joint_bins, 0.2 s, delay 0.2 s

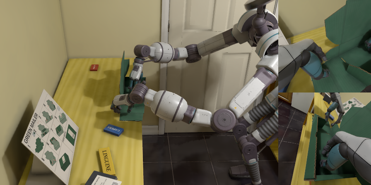R joints 80 25 -40 83 63 -76 -31, 847 -69 824, 6 -3 -100, 43 90 0, 21, tips 22 36 153, 30 77 154, 6 78 154. L joints 78 31 -33 75 63 -64 12, 917 183 835, -8 -39 -92, -97 25 -2, 35, tips 21 -30 153, 29 -85 154, 6 -86 154. Torso joints 391. Base. Camera 835 1729 1902, 0 -85 -52, -100 1 -1

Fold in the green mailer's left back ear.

128 128 128 127 128 128 128 54 128 129 128 128 126 128 128 128 128 122 132 127 143 125 126 135 78 128 128 128 128 128 128 128 128 128 128 128 128 128
